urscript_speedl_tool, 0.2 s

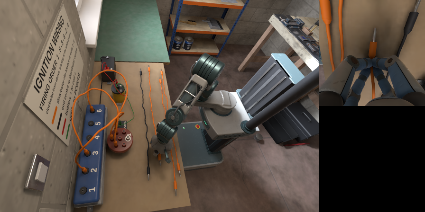R 115 862 282, 0 100 0, -86 0 50, 4, tips 0 -10 158, 11 0 158, 0 14 159, -15 0 159. Base. Camera 1715, 11 83 55, 99 -14 0

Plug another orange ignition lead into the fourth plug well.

speedl(in_tool([0.000, 0.000, 0.000, 0.00, 0.00, 0.00]), a=5)
rq_move(199)
set_thumb([0.000, -0.070, 0.006])
set_index([0.082, 0.000, 0.017])
set_middle([0.000, 0.076, 0.015])
set_ring([-0.075, 0.000, 0.015])
set_base([0.000, 0.000, 0.00])
